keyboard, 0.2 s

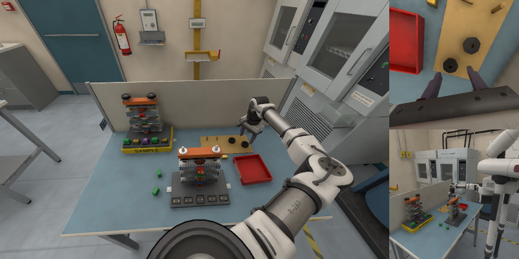R 288 577 541, 0 100 2, -55 -2 83, 60. Base. Camera 645, 0 69 72, 100 0 0

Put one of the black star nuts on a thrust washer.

> f4 s4
